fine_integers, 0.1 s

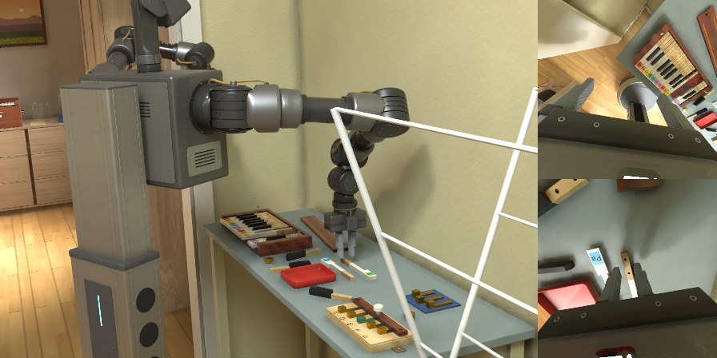R 429 -328 34, -1 0 -100, 86 -50 0, 24. L 521 265 298, 0 0 -100, 0 -100 0, 110. Base. Camera -1131 -1339 677, 75 62 -22, 62 -78 -5
42940,-32788,3390,-27227,-15670,109,2353,52052,26476,29817,31415,0,-17,11000,0,0,0

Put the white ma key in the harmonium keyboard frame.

42953,-32792,2073,-27219,-15701,83,2353,52071,26486,29801,31411,-10,-22,11000,4,-2,2
